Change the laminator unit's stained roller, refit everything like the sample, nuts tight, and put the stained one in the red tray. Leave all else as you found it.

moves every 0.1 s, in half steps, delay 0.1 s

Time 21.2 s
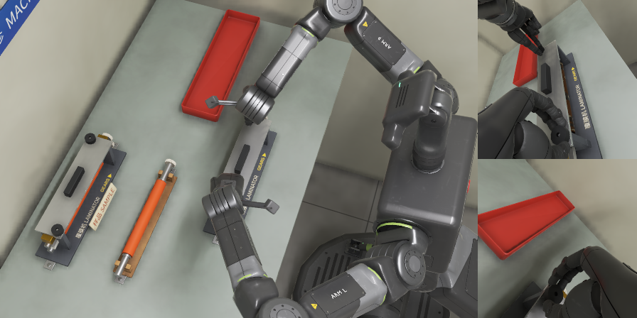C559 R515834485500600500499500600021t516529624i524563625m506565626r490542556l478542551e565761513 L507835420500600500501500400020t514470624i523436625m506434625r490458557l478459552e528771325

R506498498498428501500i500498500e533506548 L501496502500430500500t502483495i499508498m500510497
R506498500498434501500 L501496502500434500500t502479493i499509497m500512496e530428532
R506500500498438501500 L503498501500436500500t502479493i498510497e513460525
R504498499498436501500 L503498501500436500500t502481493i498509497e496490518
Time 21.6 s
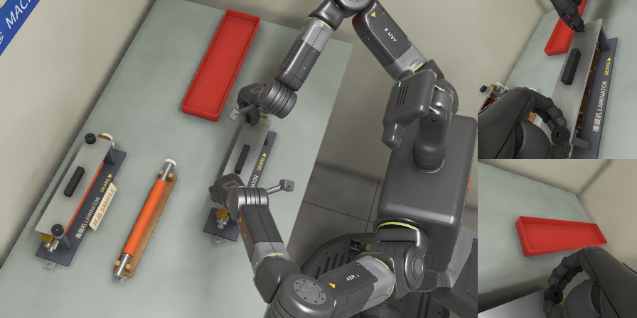C559 R516834485500600501452500588021t516529624i524563625m506565626r490543556l478542551e572760522 L507835421500600500548500412019t515470624i524437625m506434625r490457556l478458551e536755329

R506498498498428501500t498506498m500495498 L501498502498428501500t502483495i498508498m499511496e478508518
R506500500498420501500i499499499m500496498r500500501l500500501 L501498502500418500500t501485495i499507498m499510496e464524526
R506500500498410501500t498505499 L498498501500408500500t501486496e456522546
R506498500498400501500t498507498i499498499m500494498l501499501 L498498501500398500500t501488496i499506498m500508497
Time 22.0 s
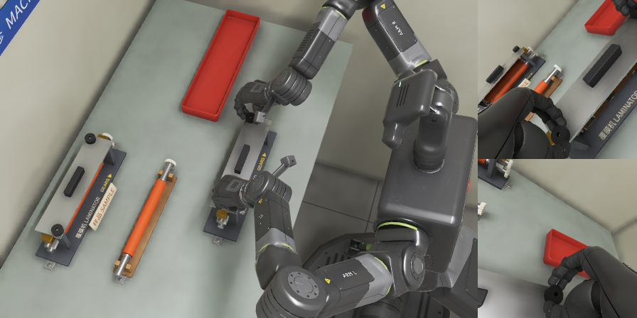C559 R516834485500600501415500552021t516528624i524563625m506566625r490543556l478542551e581763532 L506835421500600500585500448019t516470624i524436625m506434625r490457556l478458551e532755333

R506498500498396501500t499514496i499495499m500492497l501499501 L500498500500396500500t500490497i499505498
R507498502496404501500t500521493i499491497m499488495 L500498500498404501500i499504499m500507498
R504498501496418501500t500522493i499490497m499487495 L500498500498418501500t500487496i499505498m500508497
R503498501496438501500t499520493r500500499l500501499 L501498497500438500500t501482494i499508498m500510496e499484568
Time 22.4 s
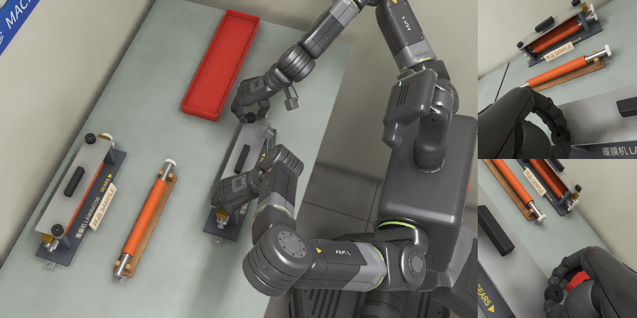C559 R517835485500600501401501486019t516530624i524563625m506566625r490543557l479541552e593771544 L506835421500600500599500514020t516470624i524436625m506434625r490457556l478458551e527753351

R503498501498458501500t499519494i499492498 L501498497500458500500
R502498499498478501500t498517494m500489496e508506506 L501498497500478500500t502480494i498509498m500511496
Rt498515495i499494498m500490496 Lt501481494i498508498
R502498499498500501500t498513496i499495498m500491497 Lt501483495i498507498m500510496
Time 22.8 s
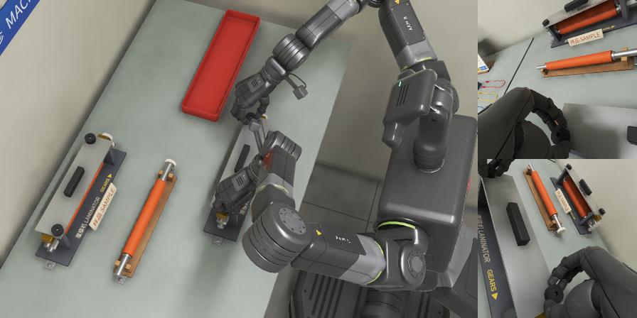C559 R517835485500600501408500461019t516530624i524563625m506565625r490543556l478542551e597775547 L506835421500600500592500539019t516470624i524437625m506434625r490457556l478458551e526751361

Rt498512497i499496499m500492498 Lt501486496i499506498m500508497
Rt498510498i499497500m500493498 Lt500489497i499505499m500507498
R502498499498504501500t499504499i499498500m500497499 L501498497500504500500t500495499i500502499m500503499
R502496499498506501500t500500499i500500499m500500499 L501496497500506500500t500500499i500499500m500499500
R502496499499512498500t500499499i500501499m500501499 L501496497500510500500t500501500i500499500
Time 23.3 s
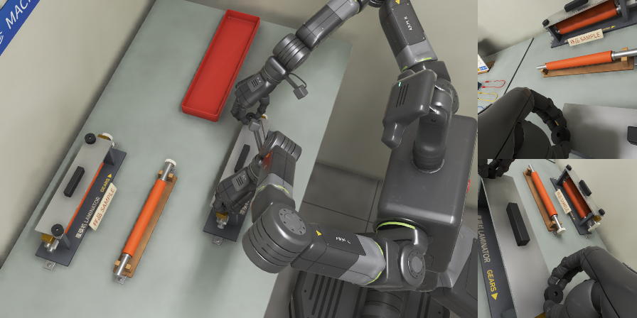C559 R517834485499600501408500462021t516529624i524563625m507566626r490543556l478542551e597775547 L506835421500600500593500538020t516471624i524437625m506434625r490457556l478458551e526751360

R502494499499518498500t500499500i500501500m500501500 L502494499500518500500t500501500i500498500m500498500
R502494499498542501500t500498500i500502500m500502500 L504494499500542500500t500501500i500498500m500498500
R501494497498570501500t500496500i500504500m500504500 L503494497500568500500t500504500i500495500m500496500e505512427
R501496496500588500500t499495500i499506500m500504500r500498504l500500503e455470466 L503494497500588500500t499505500i500494500m500495500r500501502l500501501
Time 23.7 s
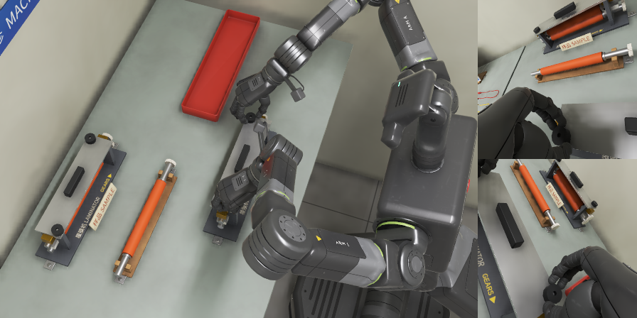C559 R517834486500600500403500476025t516527624i525566625m507568626r490543556l478542551e596773546 L506834421500600500597500523025t516473624i524434625m506432625r490457556l478458551e527752356

R498494494502602499500r500499504l501498505 L503494497502602499500m500497500r500502506l501502505
R499496496500610500500r500497505l500499503 L503496497502608499500m500499500r500501505l500502504e515554386
R499494496500602500500r500499506l501498504 L501496496503600501500r500503504l501501506
R499494498500592500500t500499501l500499504e437468430 L501494496503592501500t500501500r500502504
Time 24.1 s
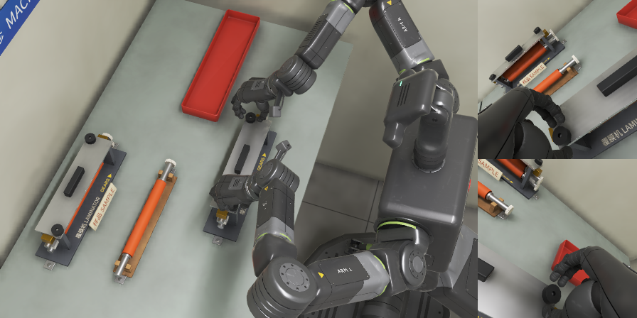C559 R516834485500600500410500543034t515523624i524572625m507572625r490541561l478540555e585766537 L507833421501600499590499457034t515477624i524429625m506428625r490459560l478460555e529759335

R502496499500584500500l501499503 L502494499501584502500l501500504
R503498501502580499500l500500502 L502496499501580502500l500500502e496556463
R503498501501580497500r500500501 L502498499500580500500r500499501e484576470
R501498502499582498500l500500501 L501500497500582500500r500499501e473590483
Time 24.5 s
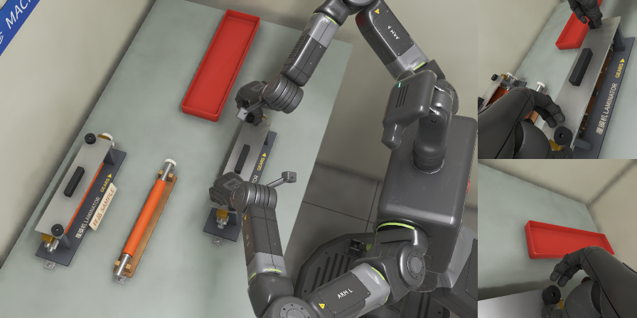C559 R516833485500600500451500587035t515522625i524572625m507572625r490540565l479539559e574761524 L506833421500600500550500413035t515478624i524428625m506428625r490461564l479461559e530769323

R501500502500584500500e474502473 L501500497500586500500r500499501e468592500
R501498502500588500500e465502451 L502498499500590500500e464588518
R503500501500598500500 L502498499500600500500r500500501e456578540
R501496502500608500500 L502498499500610500500
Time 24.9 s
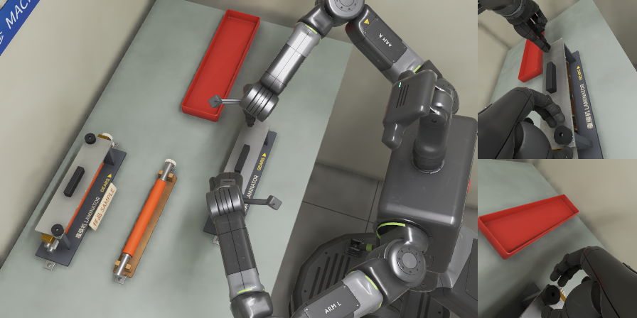C559 R516833485500600500508500600035t515522625i524572625m507572625r490540566l479539560e565761514 L506833420500600499493499400035t515478624i524428625m506428625r490460565l478461559e524787323

R504500505500614500500e467526471 L501498502501616502500
R504498505500616500500 L501496504501618502500
R505498503500616500500 L503496501500618500500e460498602
R505500503500616500500 L503500501500618500500e467490604
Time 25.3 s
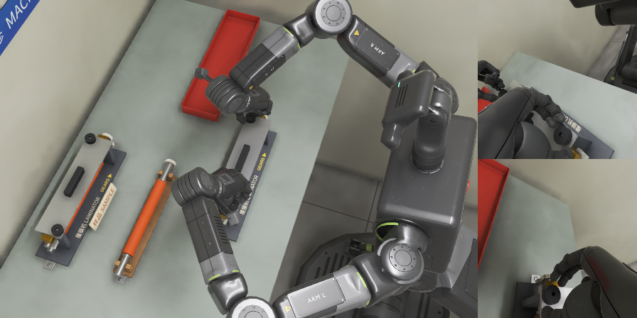C559 R516833486500600500576500564035t515522625i524572625m507572625r490540566l479539560e559765508 L506833420500600500424500435035t515478624i524428625m506428625r490460566l478461560e515794337

R505500503500616500500 L499498503499618503500
R505498503500618500500 L499498503499618503500e486466597
R505500503500616500500 L501500502499618503500e498430591
R507500502500614500500 L501500502499616503500e510410583
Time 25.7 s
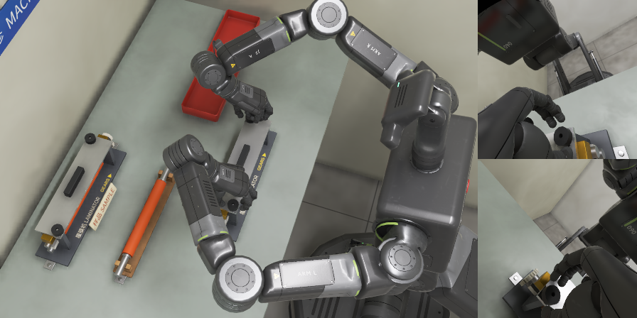C559 R516833486500600500599500487035t515522625i524572625m507572625r490540566l479539560e560770513 L505833420501600501401501513035t515478624i524428625m506428625r490460566l478461560e510791357

R506500500500606500500 L503500501499606503500e519412570
R506502498498594501500e550500562 L502500499499594503500e524424553
R504502499499572503500 L500500500499572503500
R501500497501552502500 L500502500500552500500e507484521
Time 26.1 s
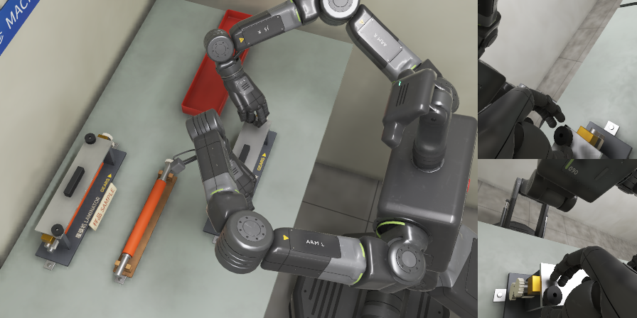C559 R517834486501600500564500423035t515522625i524572625m507572625r490540566l479539560e568769524 L506834420500600500436500577035t515478624i524428625m506428625r490460566l478461560e513774370

R501498497500530500500 L499502498500530500500
L499500498500512500500
hold
hold
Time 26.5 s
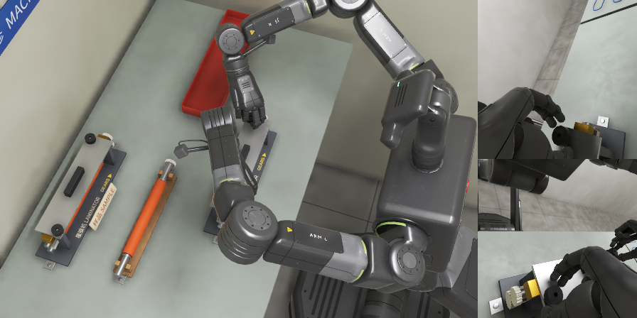C559 R517834486501600500543500409035t515522625i524572625m507572625r490540566l479539560e573769529 L505834421500600500457500590035t515478624i524428625m506428625r490460566l478461560e514772373

hold
R502500499501496502500t500506500i500496501m500495500 L503500497500496500500t500496500i500504500m500504500
R501502497501494502500 L503500497500494500500m500505500
R501502497500492500500t500506500i500495500m500494500 L501500497501492502500i500504500m500505500
R501500497500490500500t500506499i500496499m500497499 L501500497501490502500t500497500i500504500m500505500
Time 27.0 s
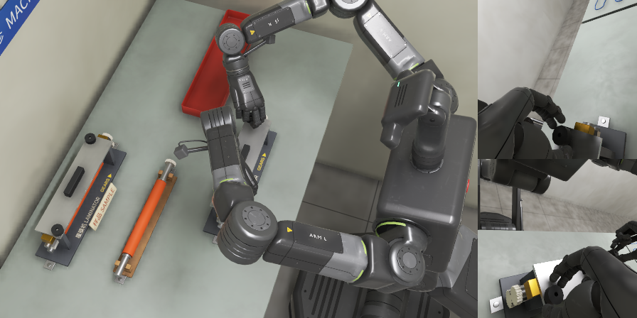C559 R517834486500600500545500411028t515526625i524569626m507568626r490540566l479539560e573769529 L505834420500600500455500589029t515475624i524431625m506431625r490460566l478461560e514772372

R502498499500484500500t501519494i499490497m499491496r500500498l500500498 L501500497500484500500t500497500
R502498499500474500500t503530488i498485495m499486494r500500497l501500497 L501498497500474500500t500497500m500501500
R502498499500442500500t503530488i498487496m499485494 L501498497500442500500t501484496i499507498m500508497r500500499l501500499e497506484
R499496498503408501500t502529488m500485494r500500497l501501497 L503496497502408499500t503474491i498512496m500514494r500500497l501500497
